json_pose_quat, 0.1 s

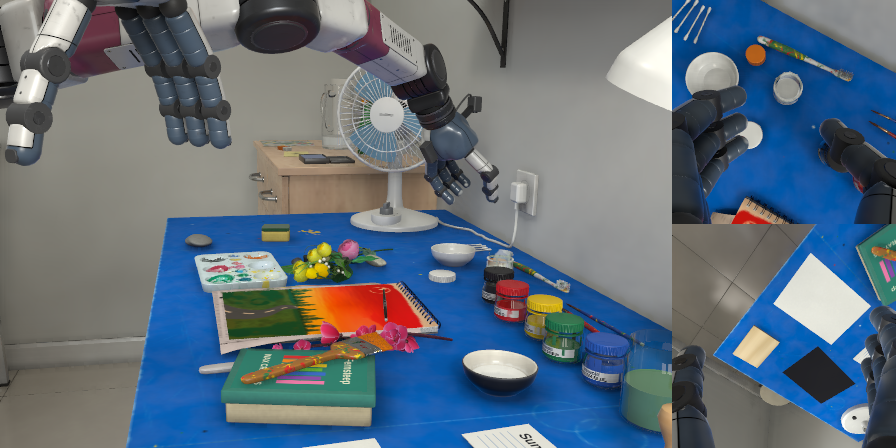R 535 81 311, 0 0 -100, 0 100 0, 126, tips 0 -75 145, 23 74 147, 0 74 147, -23 74 147. L 480 844 165, 20 53 -82, 94 -35 0, 59, tips 0 39 145, 23 -37 147, 0 -37 146, -23 -37 147. Camera 933 -246 351, -54 81 -21, 83 56 1
{"right": {"position": [0.535, 0.081, 0.311], "rotation": [0.001, 0.000, -1.000, 0.000], "gripper": 0.126, "thumb": [0.000, -0.075, 0.145], "index": [0.023, 0.074, 0.147], "middle": [0.000, 0.074, 0.147], "ring": [-0.023, 0.074, 0.147]}, "left": {"position": [0.480, 0.844, 0.165], "rotation": [0.168, -0.783, -0.546, -0.246], "gripper": 0.059, "thumb": [0.000, 0.039, 0.145], "index": [0.023, -0.037, 0.147], "middle": [0.000, -0.037, 0.146], "ring": [-0.023, -0.037, 0.147]}}

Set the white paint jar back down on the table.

{"right": {"rotation": [0.000, 0.000, -1.000, 0.000]}, "left": {"position": [0.475, 0.834, 0.170], "rotation": [0.169, -0.783, -0.547, -0.241], "index": [0.023, -0.038, 0.146], "middle": [0.000, -0.039, 0.146], "ring": [-0.023, -0.038, 0.147]}}
